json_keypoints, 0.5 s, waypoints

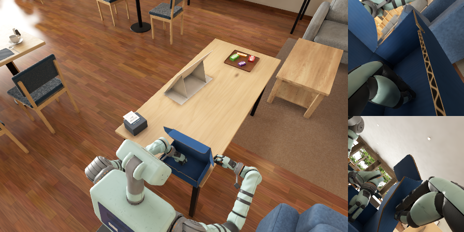R 505 -149 158, 1 80 -60, 1 60 80, 0, tips 13 31 105, 17 40 104, 3 42 105. L 453 25 13, 7 -17 -98, -38 91 -18, 0, tips 10 -40 102, 16 -37 104, 4 -40 103. Base. Camera -91 -295 1195, 54 37 -76, 56 -83 -1
{"right": {"points": [503.9, -244.9, 230.2, 504.8, -154.9, 150.2, 504.9, -142.9, 166.2], "thumb": [12.9, 30.6, 104.6], "index": [17.2, 39.8, 104.4], "middle": [3.1, 41.6, 105.3]}, "left": {"points": [444.6, 44.6, 131.1, 449.4, 33.8, 11.3, 457.0, 15.7, 14.9], "thumb": [10.1, -40.5, 101.8], "index": [15.7, -37.2, 103.6], "middle": [3.7, -39.7, 103.4]}, "base": [0.0, 0.0, 0.000]}

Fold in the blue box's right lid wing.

{"right": {"points": [453.3, -201.0, 225.7, 486.2, -112.9, 150.5, 490.2, -102.5, 167.0], "thumb": [12.6, 37.6, 103.0], "index": [17.3, 38.4, 103.7], "middle": [3.1, 40.6, 104.3]}, "left": {"points": [445.2, 44.6, 121.9, 449.4, 34.7, 1.9, 457.3, 16.1, 5.5], "thumb": [14.4, -50.2, 97.7], "index": [16.0, -31.0, 100.7], "middle": [4.3, -36.0, 102.0]}, "base": [-0.1, 0.0, 0.000]}
